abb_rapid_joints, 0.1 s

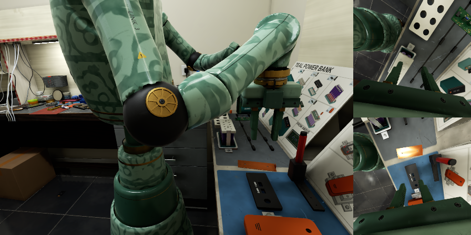R joints 18 33 -25 118 158 149 -102, 364 -246 142, 0 0 -100, 98 -19 0, 34. L joints 44 18 -68 101 88 -124 33, 369 48 107, 0 0 -100, 98 18 0, 50. Torso joints 430. Base. Camera 173 -648 338, -3 94 -33, 100 1 -6
T_ROB_R: MoveAbsJ [18.4,32.7,-24.7,117.9,158.2,149.3,-102.3], vmax, fine, tool0;
T_ROB_R: g_MoveTo 34.2;
T_ROB_L: MoveAbsJ [44.4,17.9,-68.1,101.3,87.7,-123.6,33.4], vmax, fine, tool0;
T_ROB_L: g_MoveTo 49.6;
Set_torso [430.0];
Set_base [0.0,0.0,0.0];

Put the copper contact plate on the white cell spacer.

T_ROB_R: MoveAbsJ [21.8,24.3,-27.0,107.9,154.1,144.3,-99.8], vmax, fine, tool0;
T_ROB_R: g_MoveTo 25.2;
T_ROB_L: MoveAbsJ [43.9,22.1,-63.7,100.3,88.1,-122.5,41.7], vmax, fine, tool0;
T_ROB_L: g_MoveTo 40.7;
Set_base [-0.1,0.0,0.0];
